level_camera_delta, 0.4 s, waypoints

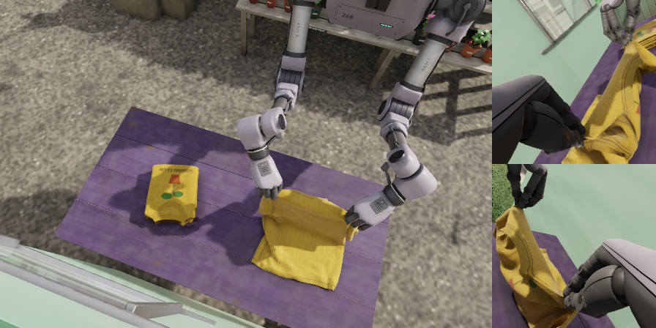R 99 935 327, 11 97 -22, 36 -25 -90, 0, tips 14 43 125, 21 53 126, 5 54 125, -11 47 121, -28 48 109. L 333 935 245, -23 97 -10, 85 25 47, 0, tips 12 -40 125, 21 -50 125, 5 -53 125, -11 -47 121, -28 -49 109. Base. Camera 1138, 1 91 41, 100 -1 0

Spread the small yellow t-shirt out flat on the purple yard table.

R516546547517498487501t505527487i499483493m500493497r500501500l500500500 L516545547521501499501t506470487i499516493m500507496r500500501l500500500
